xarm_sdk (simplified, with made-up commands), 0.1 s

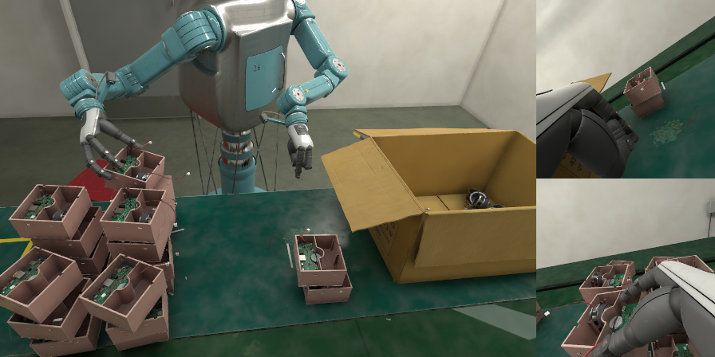R 186 -581 235, 73 31 -61, 41 -91 3, 82, tips 18 0 126, 20 84 129, 3 111 124. L 458 -248 125, 23 -30 -92, -80 48 -36, 0, tips 21 -44 80, 18 -48 125, 6 -43 74. Camera 815 -886 671, -46 64 -62, 79 61 3
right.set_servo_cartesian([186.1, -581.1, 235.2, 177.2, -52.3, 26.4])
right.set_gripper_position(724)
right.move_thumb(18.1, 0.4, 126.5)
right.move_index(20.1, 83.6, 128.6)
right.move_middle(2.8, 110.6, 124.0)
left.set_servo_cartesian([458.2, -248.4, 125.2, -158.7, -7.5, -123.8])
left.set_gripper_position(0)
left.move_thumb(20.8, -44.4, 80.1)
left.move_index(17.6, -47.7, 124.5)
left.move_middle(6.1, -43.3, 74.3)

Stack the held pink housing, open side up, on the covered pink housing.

right.set_servo_cartesian([180.3, -584.4, 228.6, 177.6, -58.4, 26.0])
right.set_gripper_position(590)
right.move_thumb(16.0, 20.6, 128.1)
right.move_index(20.2, 84.2, 128.8)
right.move_middle(4.4, 91.2, 126.0)
left.set_servo_cartesian([458.2, -248.4, 125.1, -158.7, -7.5, -123.8])
left.move_thumb(20.8, -44.6, 80.1)
left.move_index(17.0, -47.1, 124.3)
left.move_middle(6.1, -43.3, 74.2)
